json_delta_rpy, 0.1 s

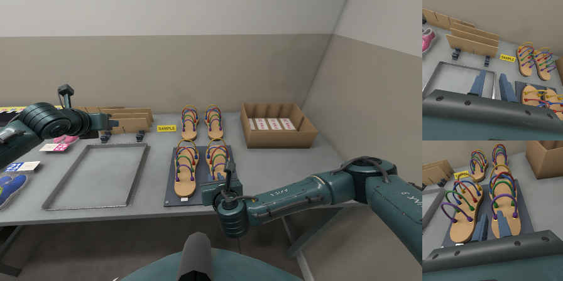R 444 -41 85, 86 11 -49, 12 -99 -1, 21. L 591 306 217, 80 -7 -60, -5 -100 5, 31. Base. Camera 113 -6 539, 75 -5 -66, -7 -100 0

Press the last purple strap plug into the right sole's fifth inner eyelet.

{"right": {"position": {"x": -8.2, "y": 4.2, "z": 19.7}, "rotation": {"roll": 3.2, "pitch": -0.6, "yaw": -0.9}, "grip": 0.41}}
